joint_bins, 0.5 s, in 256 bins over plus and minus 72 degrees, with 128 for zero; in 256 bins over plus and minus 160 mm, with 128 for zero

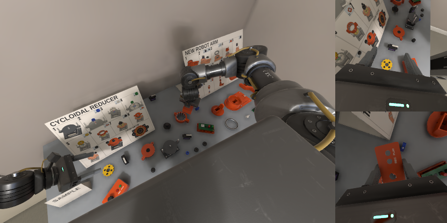R joints 76 43 -103 108 -83 -37 31, 490 -372 93, 25 -31 -92, -79 -62 -1, 58. L joints 16 60 -33 130 -54 -5 -127, 360 199 159, 16 -75 -64, -98 -21 0, 74. Torso joints 779. Base. Camera 115 -31 714, 51 -25 -82, -44 -90 0

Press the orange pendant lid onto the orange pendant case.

140 121 109 127 128 144 171 111 128 128 128 128 128 128 128 172 128 128 128 128
